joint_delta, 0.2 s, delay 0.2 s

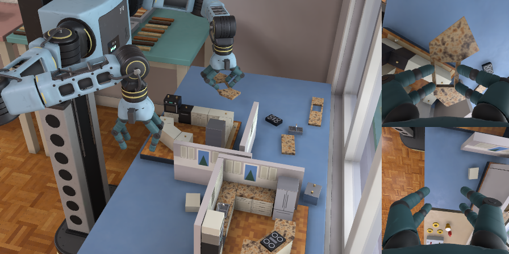R joints 84 96 -72 133 98 -98 28, 327 -351 227, 0 0 -100, 99 16 0, 56, tips 19 -36 131, 19 36 131, -19 36 131, -19 -36 131. L joints 71 39 -75 109 -104 97 100, 435 117 137, 1 1 -100, 85 53 1, 34, tips 19 25 110, 19 -25 111, -19 -25 111, -19 25 111. Torso joints 704. Base. Camera 698 -1136 894, -23 78 -59, 96 28 0

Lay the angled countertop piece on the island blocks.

R501501501500502499500501t500500500i500500500m500500500r500499500 L568315472512555537857485t500495497i500508496m500508496r500493497 T499 B500500500
